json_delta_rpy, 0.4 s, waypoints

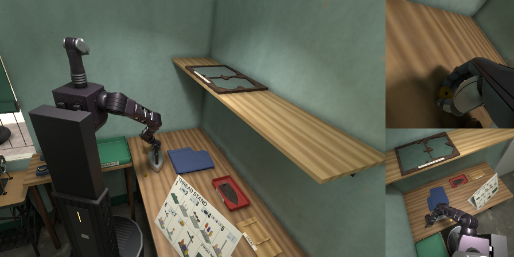R 500 -208 15, 0 0 -100, 82 -57 0, 19, tips 13 23 104, 20 54 105, 5 53 105, -8 33 52, -18 33 46. Base. Camera -804 -671 1048, 85 12 -51, 19 -98 8

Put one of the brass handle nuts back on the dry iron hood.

{"arm": {"position": {"x": -0.7, "y": -0.6, "z": 23.6}, "rotation": {"roll": -0.4, "pitch": 0.0, "yaw": 4.0}, "grip": 0.05, "thumb": {"thumb_x": 0.1, "thumb_y": 8.9, "thumb_z": -2.3}, "index": {"index_x": 0.0, "index_y": -2.4, "index_z": 0.0}, "middle": {"middle_x": -0.3, "middle_y": -4.6, "middle_z": -1.8}, "ring": {"ring_x": 0.1, "ring_y": -0.1, "ring_z": -3.2}, "little": {"little_x": 0.3, "little_y": 0.2, "little_z": -3.1}}, "base": {"forward": 0.0, "left": -0.4, "turn_left": 0.0}}
